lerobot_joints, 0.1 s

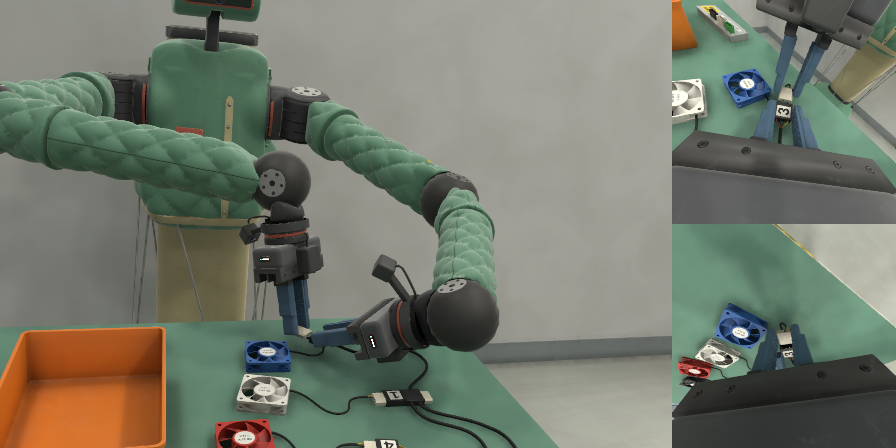R joints 94 15 -94 83 -95 73 -159, 880 145 34, 23 17 -96, -75 66 -7, 20. L joints 80 30 -79 53 141 -106 81, 916 183 35, -59 -68 -44, -76 65 1, 23. Torso joints 532. Camera 1680 14 442, -93 20 -30, 18 98 10
{"right_j1.pos": 93.9, "right_j2.pos": 14.5, "right_j3.pos": -94.2, "right_j4.pos": 83.2, "right_j5.pos": -95.5, "right_j6.pos": 73.2, "right_j7.pos": -159.4, "right_grip.pos": 18, "left_j1.pos": 79.7, "left_j2.pos": 29.9, "left_j3.pos": -78.6, "left_j4.pos": 53.2, "left_j5.pos": 141.1, "left_j6.pos": -105.8, "left_j7.pos": 81.2, "left_grip.pos": 21, "t1.pos": 531.7}

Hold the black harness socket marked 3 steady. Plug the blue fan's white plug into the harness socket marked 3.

{"right_j1.pos": 93.8, "right_j2.pos": 14.2, "right_j3.pos": -94.0, "right_j4.pos": 82.5, "right_j5.pos": -95.2, "right_j6.pos": 73.2, "right_j7.pos": -160.1, "right_grip.pos": 0, "left_j1.pos": 79.7, "left_j2.pos": 29.9, "left_j3.pos": -78.6, "left_j4.pos": 53.2, "left_j5.pos": 141.1, "left_j6.pos": -105.8, "left_j7.pos": 81.2, "left_grip.pos": 0, "t1.pos": 531.7}
